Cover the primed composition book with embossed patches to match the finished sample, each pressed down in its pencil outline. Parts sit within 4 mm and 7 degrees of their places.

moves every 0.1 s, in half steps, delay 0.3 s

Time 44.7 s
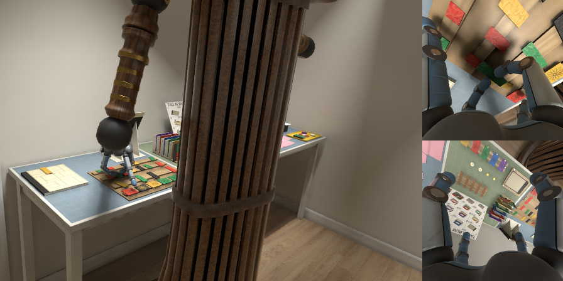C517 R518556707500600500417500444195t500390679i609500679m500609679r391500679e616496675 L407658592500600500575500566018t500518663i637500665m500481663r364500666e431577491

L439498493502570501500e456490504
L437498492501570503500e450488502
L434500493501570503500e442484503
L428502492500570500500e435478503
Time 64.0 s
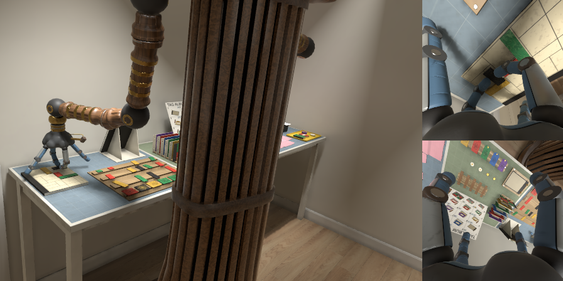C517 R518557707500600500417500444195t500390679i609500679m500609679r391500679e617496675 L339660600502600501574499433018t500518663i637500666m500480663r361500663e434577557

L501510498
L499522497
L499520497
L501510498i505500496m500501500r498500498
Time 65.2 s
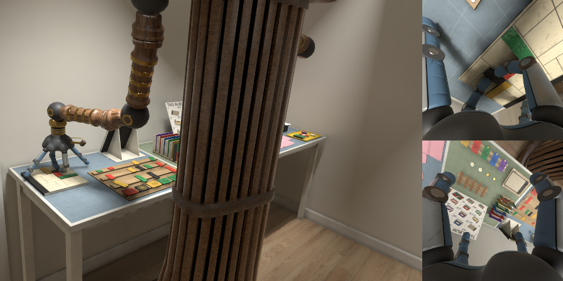C517 R518556707500600500417500444195t500390679i609500679m500609679r391500679e617496675 L339664600500600500574500433022t500520663i637500665m500479663r361500663e433577557

Li503500497r497500497
hold
Li502500498m500500499r496500496
Li504500496
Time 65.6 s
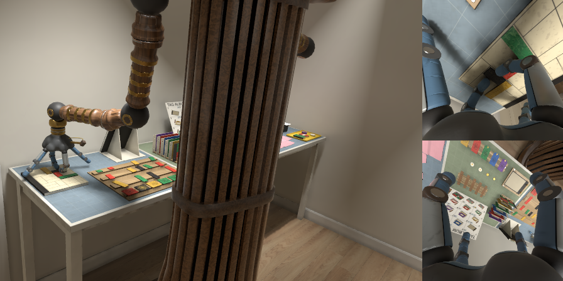C517 R518556707500600500417500444195t500390679i609500679m500609679r391500679e617496675 L339664600500600500574500433025t500522663i644500659m500477663r356500660e433577557

L499498497t500497500i503500497m500504500r497500497
L499492497t500494499i503500497m500505500r497500497
L499488497m500505500
L495492492t500495500m500505500
L493498489t500495500m500505500
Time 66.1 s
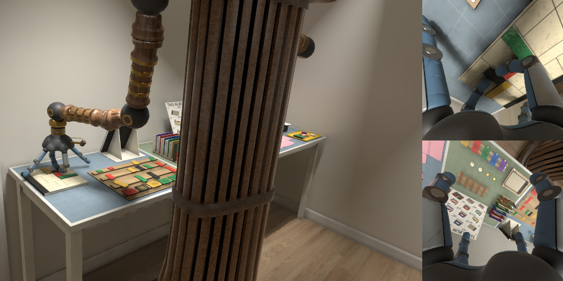C517 R518556707500600500417500444195t500390679i609500679m500609679r391500679e617496675 L339664600500600500574500433024t500522663i643500660m500478663r357500661e433577557

L493504491m500505500
L496510495t500499500i503500497m500502499r497500497
L499510497t500499500i502500498m500501499
L502508497i504500497m500501499r496500496
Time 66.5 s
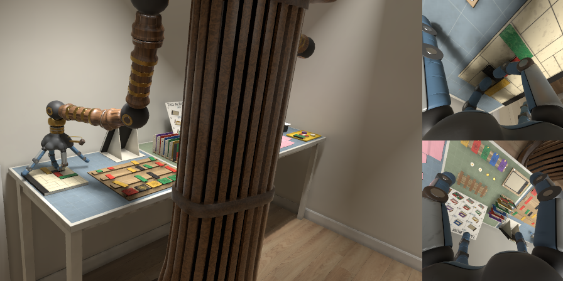C517 R518556707500600500417500444195t500390679i609500679m500609679r391500679e617496675 L338662599500600500574501433011t500515663i642500661m500484663r358500661e433577557

L501506498i503500497r496500497
hold
L499504497i500501500r497500498
Li498500501
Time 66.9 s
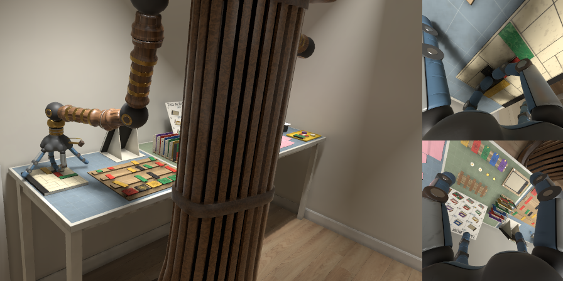C517 R518556707500600500417500444195t500390679i609500679m500609679r391500679e617496675 L338664599500600500574500433006t500512662i641500662m500487662r359500662e432577557

Li498500502
hold
L502502497t500501501
L511492493t500507502i500500499m500494502
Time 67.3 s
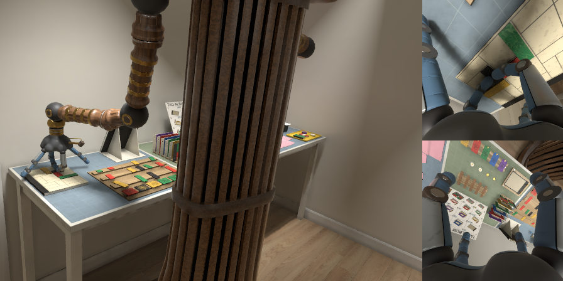C517 R518557707500600500417500444195t500390679i609500679m500609679r391500679e617496675 L338664599500600500574500433004t500511662i643500660m500488662r356500659e432577557

L529480487t500512503i502500498m500484504r497500497
L553476478501500498500t500522503i504500496m500478503
L571478471t500516501m500482502r496500496
L576482466t500511500
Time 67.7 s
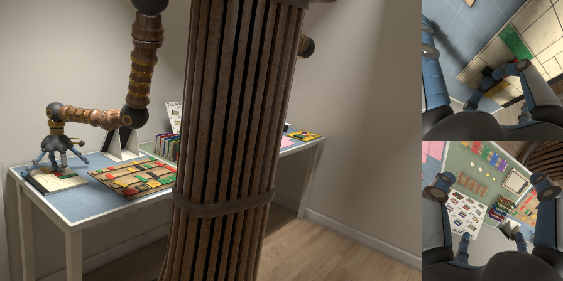C517 R518557707500600500417500444195t500390679i609500679m500609679r391500679e617496675 L339663598500600500574500433007t500513662i642500661m500487662r357500661e433578556

L573488467
L571492471502500497500r495500496
L576494471503500495500e499498397
L588494466r497500497e503492394
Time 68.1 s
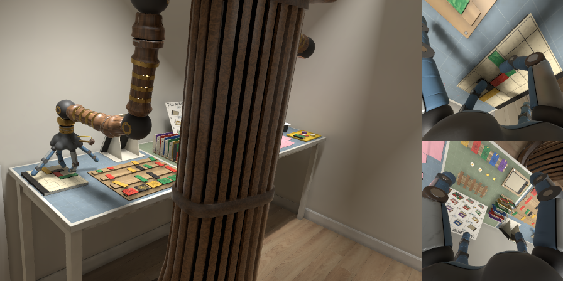C517 R518556707500600500417500444195t500390679i609500679m500609679r391500679e617496675 L353658593499600500574501433048t500533665i645500658m500466665r357500661e439583534

L598494461
L607494457503502495500t500501501
L613496456
L613498456503500495500
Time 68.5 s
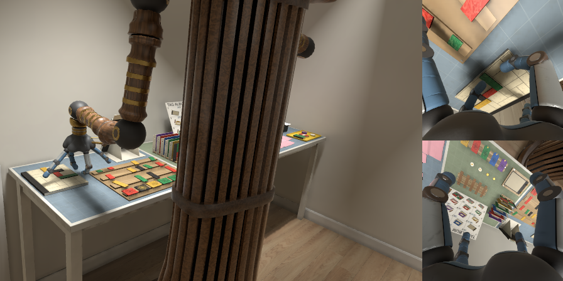C517 R518557707500600500417500444195t500390679i609500679m500609679r391500679e617496675 L370657587499600501574501433051t500535665i646500657m500465665r354500657e439582508

L613500456
L612502458
L612504458501502494500e512466430
L609506458e510466436
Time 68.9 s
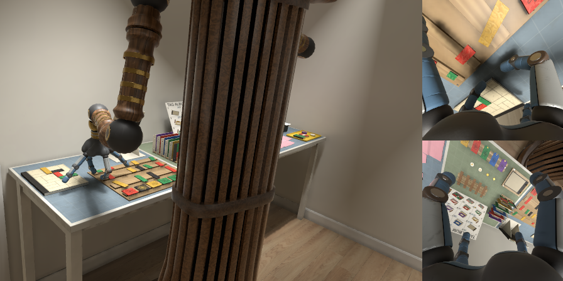C517 R518556707500600500417500444195t500390679i609500679m500609679r391500679e617496675 L394656578500600502574501433051t500535665i646500657m500465665r354500657e441576484

L600510462502500497500e513472447
L573512472e512482465
L545512480e507490481
L521508492
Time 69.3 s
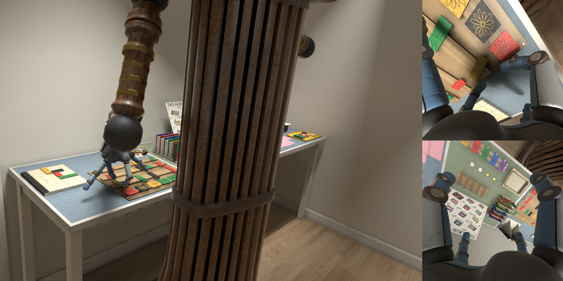C517 R518556707500600500417500444195t500390679i609500679m500609679r391500679e616496675 L419656569502600503574501432052t500535665i646500657m500465665r354500657e444569468

hold
hold
L499500497501500498500
hold
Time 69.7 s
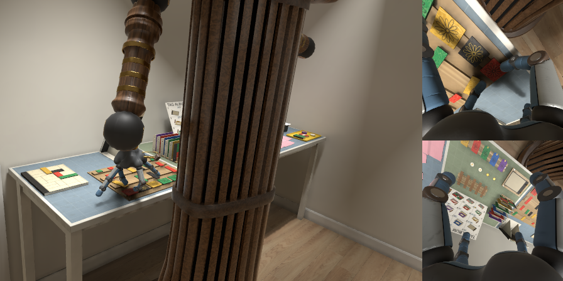C517 R518556707500600500417500444195t500390679i609500679m500609679r391500679e616496675 L430659565502600504574501433052t500536665i646500657m500465665r354500657e446566462

L500502496
L499514497
L499526497t500498497m500502497
L499522497t500498499i498500502m500502499r502500502
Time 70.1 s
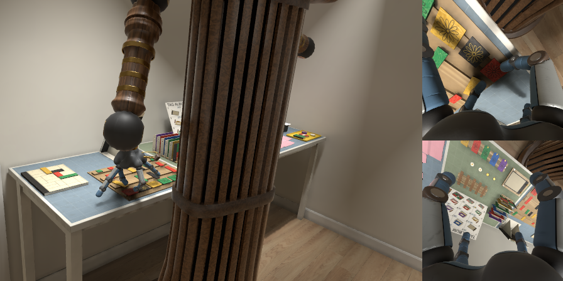C517 R518556707500600500417500444195t500390679i609500679m500609679r391500679e616496675 L430659565503600504574500433052t500536665i646500657m500465665r354500657e446566462

L499512497i497500503r505500505
L499506497t500500501i500500501m500501500r501500501
Li497500502m500502499r503500502
Li496500504
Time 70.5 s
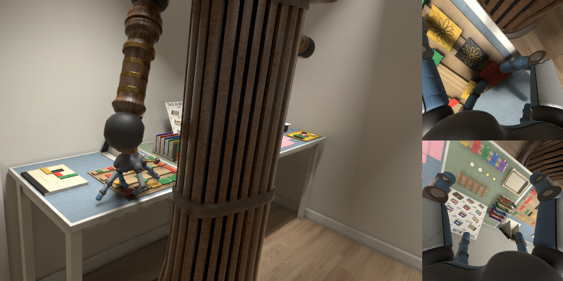C517 R518556707500600500417500444195t500390679i609500679m500609679r391500679e616496675 L430663565503600504574500433049t500534664i646500657m500466664r354500657e446566463

Lt500498498i502500498m500501499r497500498
Lt500496498m500505499
Lt500496499
Lt500500501m500501500
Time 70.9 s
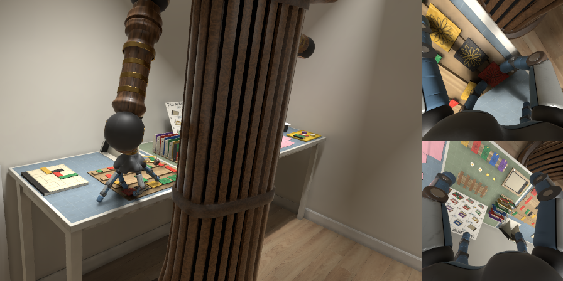C517 R518556707500600500417500444195t500390679i609500679m500609679r391500679e616496675 L430664565503600504574500433047t500534665i642500660m500468663r358500661e446566463

Lt500500499i502500498m500502498r502500502
Li501500499r505500504
Lt500499498i500500499m500503498r506500505
Li501500499m500502499
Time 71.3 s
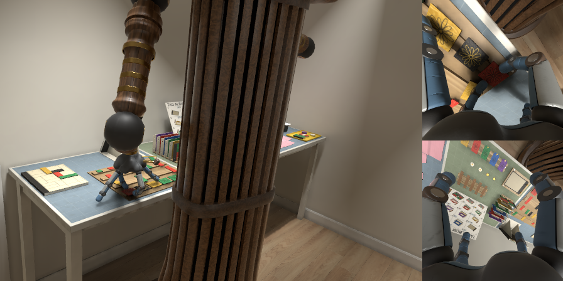C517 R518556707500600500417500444195t500390679i609500679m500609679r391500679e616496675 L430664565503600504574500433044t500532664i642500661m500469664r354500657e446566463

Li501500499r504500503
hold
hold
L484488504
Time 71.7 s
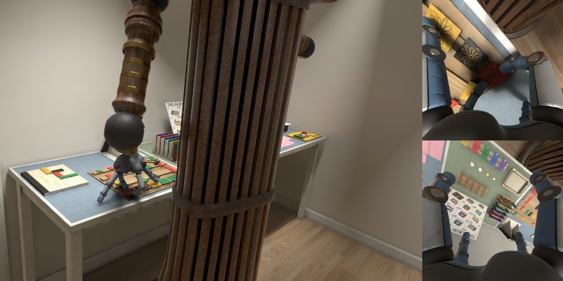C517 R518556707500600500417500444195t500390679i609500679m500609679r391500679e616496675 L430664565503600504574500433045t500533663i638500665m500469663r360500662e446566463

L464476513
L432474527t500499499r501500501
L403478537499500502500e480530556
L385484543e477536570
L382488546497500501500e480538584
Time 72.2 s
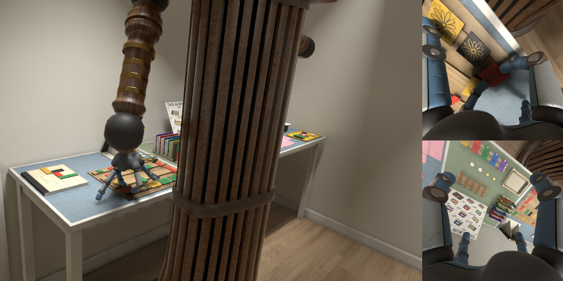C517 R518556707500600500417500444195t500390679i609500679m500609679r391500679e616496675 L426661567503600504574500433045t500533663i637500665m500469663r362500664e446567465

L382492546e484536593
L382494546498500503500
L382496546
L382498546500498504500
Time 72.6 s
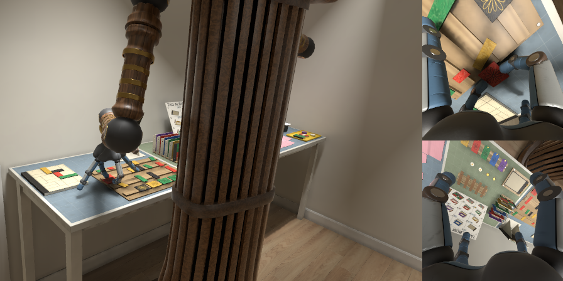C517 R518556707500600500417500444195t500390679i609500679m500609679r391500679e616496675 L402657576504600503574500433045t500533663i637500665m500469663r363500665e442575479

L390500544499498506500
L400500538
L407500535
L414500530
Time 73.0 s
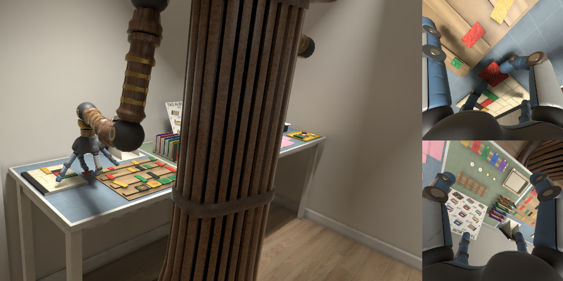C517 R518556707500600500417500444195t500390679i609500679m500609679r391500679e617496675 L376657587503600503574499433045t500533663i637500665m500469663r363500665e439582504

L420502529497500505500e493486636
L417504529e481476636
L413506536
L410506533497498505500
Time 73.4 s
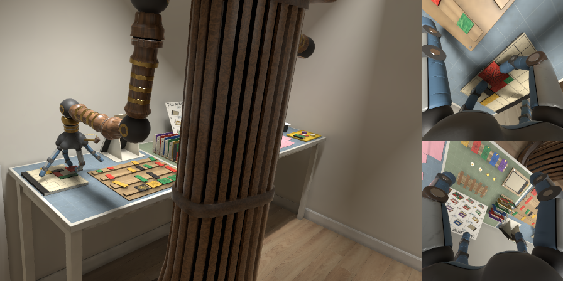C517 R518557707500600500417500444195t500390679i609500679m500609679r391500679e617496675 L356657595503600503574500433045t500533663i637500665m500469663r363500665e439583533

L426506526
L447506515
L472504504499500506500
hold
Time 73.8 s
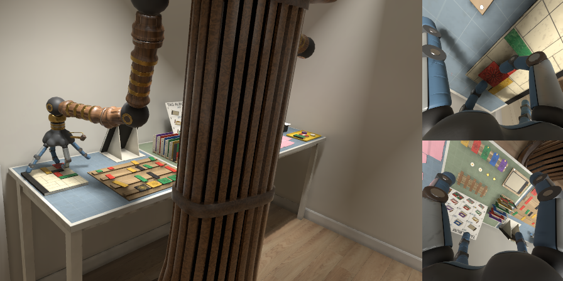C517 R518557707500600500417500444195t500390679i609500679m500609679r391500679e617496675 L338659603503600501574499433045t500533663i637500665m500469663r363500665e431576561

hold
hold
L497508501
L498516503
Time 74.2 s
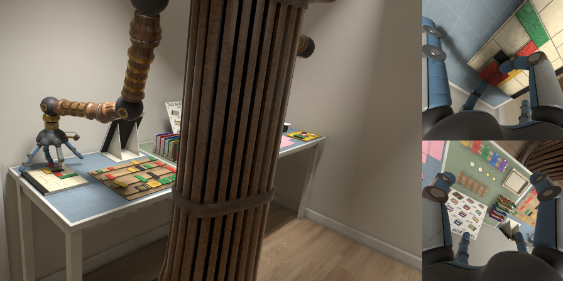C517 R518556707500600500417500444195t500390679i609500679m500609679r391500679e617496675 L330660606501600501574500433045t500533663i637500665m500469663r363500665e426572566

L499514502
L499508497i503500498
Lt500499500i501500499m500501500
Lt500500501i501500500m500499500
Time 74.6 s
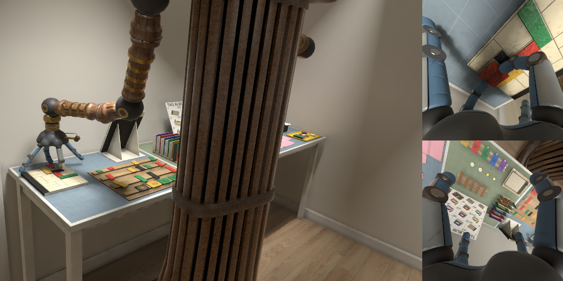C517 R518556707500600500417500444195t500390679i609500679m500609679r391500679e617496675 L330662606500600500574500433045t500533663i637500665m500469663r363500665e425572567

Lt500502502i499500501m500498500
L499500497t500503503m500497500
Lt500501501i503500498m500496502r496500497
Lt500500499i506500495r494500495
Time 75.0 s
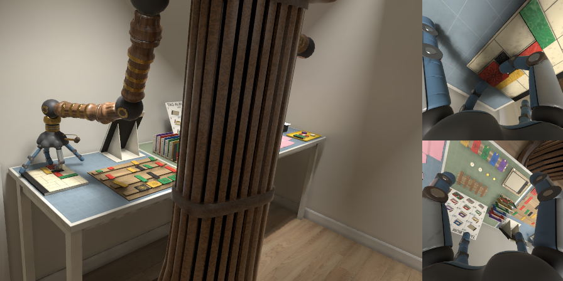C517 R518556707500600500417500444195t500390679i609500679m500609679r391500679e617496675 L330663606500600500574500433045t500533663i638500664m500469663r363500665e425572567

Lt500499499i506500495r493500494
Li505500495
Lt500501501i504500496r496500497
hold
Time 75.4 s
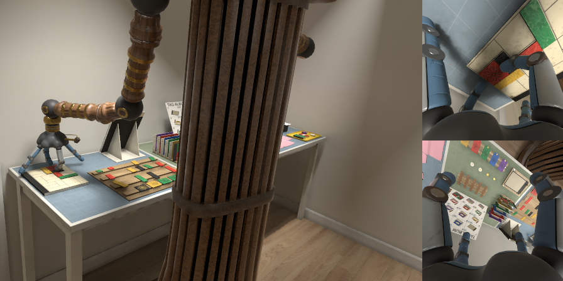C517 R518556707500600500417500444195t500390679i609500679m500609679r391500679e617496675 L330663606500600500574500433050t500535665i639500664m500465664r360500663e425572567

Li503500497
Li503500497
Lt500497498i505500495m500503498
L499496497t500491498m500508498
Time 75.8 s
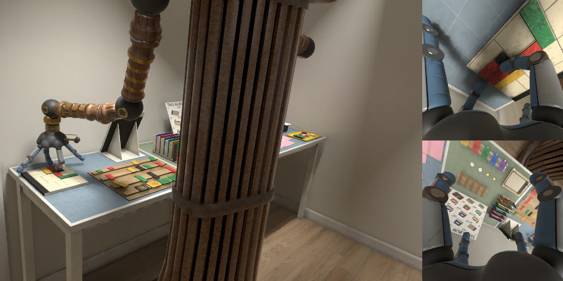C517 R518556707500600500417500444195t500390679i609500679m500609679r391500679e617496675 L330663606500600500574500433051t500535665i641500662m500465665r354500657e425572567

L499494497t500496500m500501500
L499494497t500501499i505500496m500500499r501500501
Li506500495m500503499r500500499
Lt500497499m500506499
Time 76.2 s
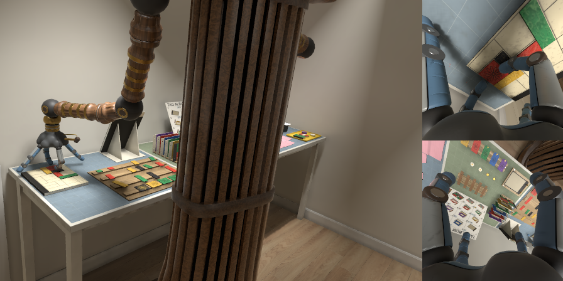C517 R518556707500600500417500444195t500390679i609500679m500609679r391500679e617496675 L330662606500600500574500433042t500530663i640500663m500469663r354500658e425572567

Lt500491500m500505500r499500499
Lm500505500
L501502498m500504500
L501506498t500501499i499500500m500502499r498500498
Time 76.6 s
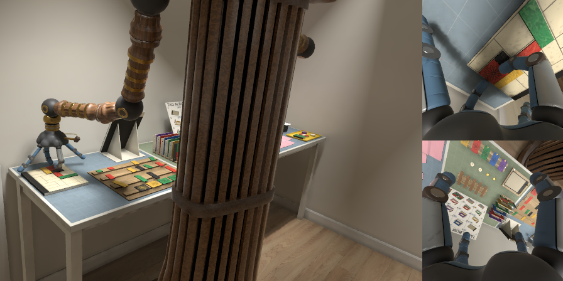C517 R518556707500600500417500444195t500390679i609500679m500609679r391500679e617496675 L330662606500600500574500433039t500530663i645500659m500472663r358500661e425572567

L499510497t500499500i500500499m500502500r498500498
L499510497i501500499r497500497
L499508497t500499501
hold
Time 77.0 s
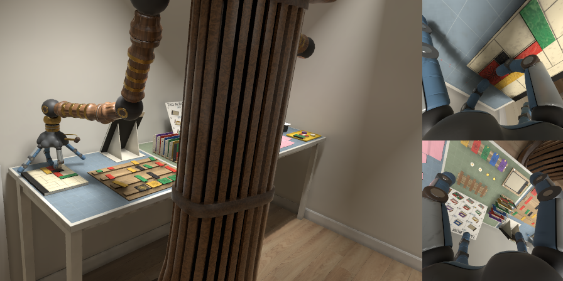C517 R518556707500600500417500444195t500390679i609500679m500609679r391500679e617496675 L330663606500600500574500433029t500524662i644500659m500476662r357500660e425572567

Lr496500496
hold
hold
L515494498t500508501m500493501r496500496
L536484498t500515502m500485502
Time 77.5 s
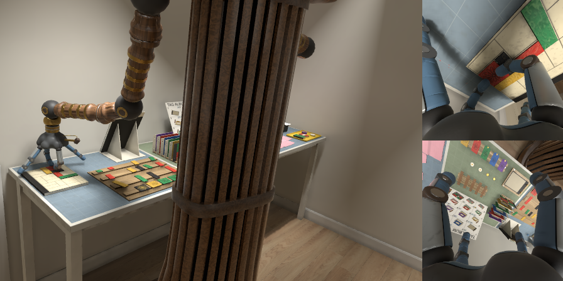C517 R518556707500600500417500444195t500390679i609500679m500609679r391500679e617496675 L330664606500600500574500433026t500523662i646500657m500477662r357500660e424572567

L567478498t500512501m500487503
L592478499t500506501m500493503
L605482500498500499500t500501500m500498501
L607488501498502499500t500499500
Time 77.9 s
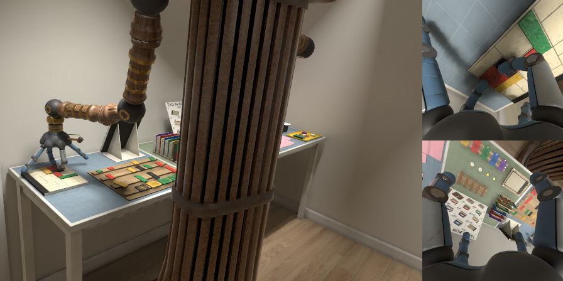C517 R518557707500600500417500444195t500390679i609500679m500609679r391500679e617496675 L335662607499600500574501433045t500533664i646500657m500468664r357500660e428574564

L609492500
L615494499t500500501
L619494499
L621494500499502497500
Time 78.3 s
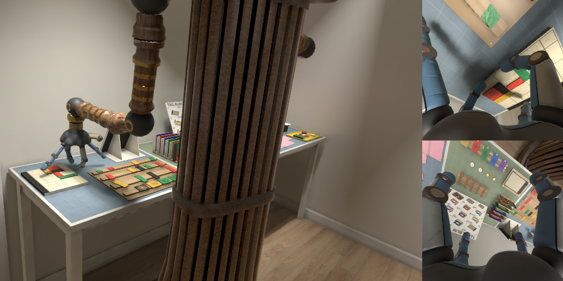C517 R518556707500600500417500444195t500390679i609500679m500609679r391500679e617496675 L358658607498600499574501433052t500535664i646500657m500464665r357500660e440581545

L623494501
L625496502e480494439
L623498501499502497500
L623498501
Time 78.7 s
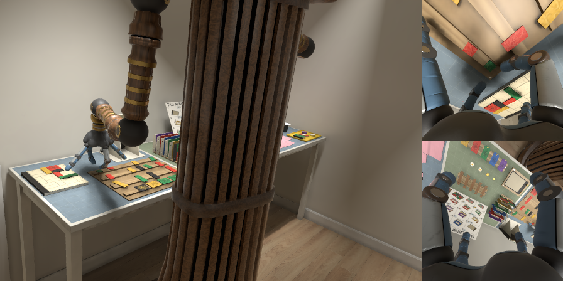C517 R518556707500600500417500444195t500390679i609500679m500609679r391500679e617496675 L384656608497600498574501432052t500536665i646500657m500464665r357500660e439583520

L623498501499502497500
L624498500
L624498500499502497500
L623500501e500502504
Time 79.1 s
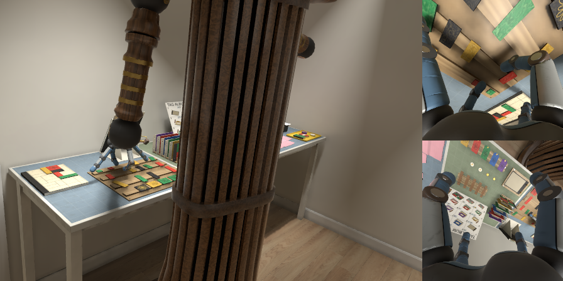C517 R518556707500600500417500444195t500390679i609500679m500609679r391500679e617496675 L411656609496600498573501432052t500536665i646500657m500464665r357500660e436582508

L623502501499502497500e501502514
L623502501498502499500
L618504501
L613506502
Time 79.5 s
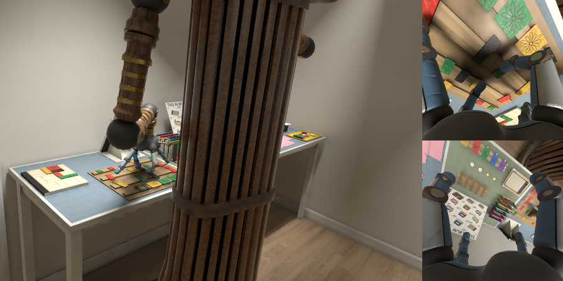C517 R518556707500600500417500444195t500390679i609500679m500609679r391500679e616496675 L438656609496600498573501431052t500536665i646500657m500464665r357500660e435582506

L593508500
L564510499
L534510497
hold
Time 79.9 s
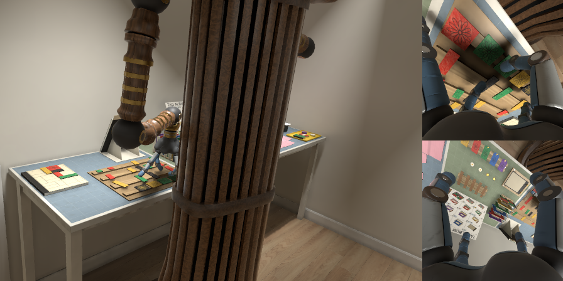C517 R518556707500600500417500444195t500390679i609500679m500609679r391500679e616496675 L464657610496600497572501431052t500536665i646500657m500464665r357500660e438582511

hold
hold
L499500497
L499512497
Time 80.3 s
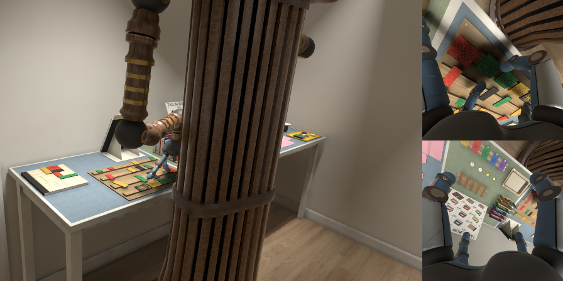C517 R518556707500600500417500444195t500390679i609500679m500609679r391500679e616496675 L470659610496600497572500431052t500536665i646500657m500464665r357500660e440583513

L499524497t500498498m500502497r497500497
L499522497t500498500i498500502m500503499r498500498
L501514498500500500500t500498499i496500504r500500499
Li499500500m500501500r496500497
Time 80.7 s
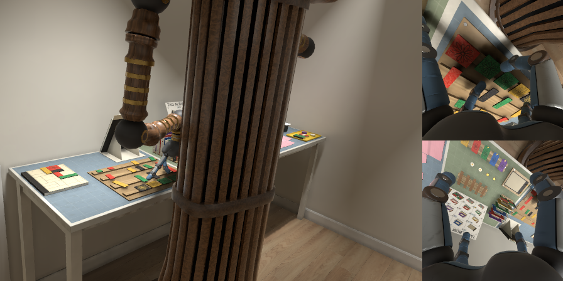C517 R518556707500600500417500444195t500390679i609500679m500609679r391500679e616496675 L470661610497600497572500431052t500536665i646500657m500464665r357500660e440583513

L499500497t500500501i499500501m500502498r497500497
Lt500500499i503500497m500501499r494500495
Lt500496499m500505500
hold
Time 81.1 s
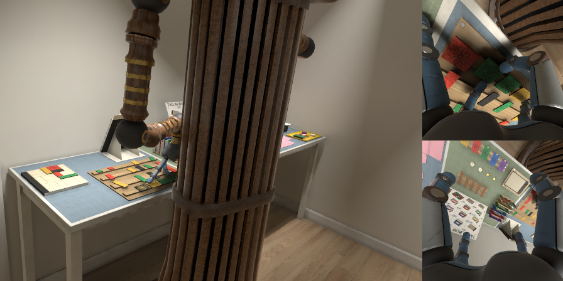C517 R518556707500600500417500444195t500390679i609500679m500609679r391500679e616496675 L471664610497600496572500431047t500534664i643500660m500467664r359500662e440583514

Lm500504500
Lt500501499i502500498m500503498r499500499
Li501500499m500503497r502500501
Li500500499r503500502
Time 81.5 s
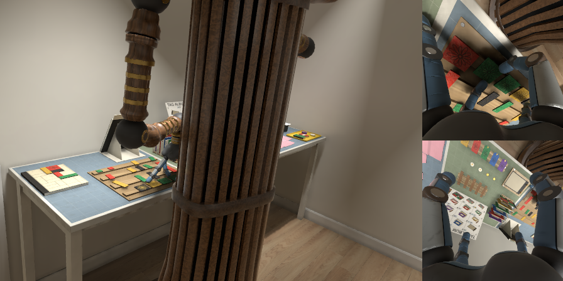C517 R518556707500600500417500444195t500390679i609500679m500609679r391500679e616496675 L470664610497600497572500431044t500532664i643500661m500469664r355500659e440583514

Lt500498498i500500499r502500502
hold
Li503500498r498500498
hold
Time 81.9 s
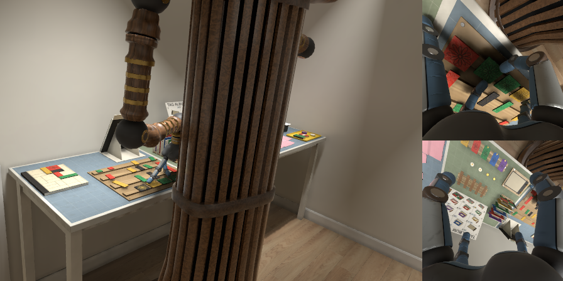C517 R518556707500600500417500444195t500390679i609500679m500609679r391500679e616496675 L470664610497600497572500431045t500534664i639500663m500470663r361500664e440583514

L497498498
L484490495
L463480492
L430478488
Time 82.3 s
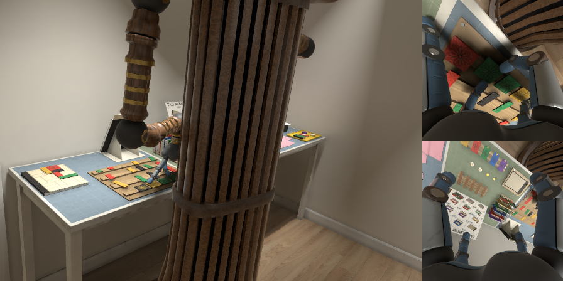C517 R518556707500600500417500444195t500390679i609500679m500609679r391500679e616496675 L470664610497600497572500431045t500533663i639500664m500469663r363500665e440583514

L401482482e475494468
L384486479501500498500e473494467
L379488481e481494470
L378490482502498501500e488494477
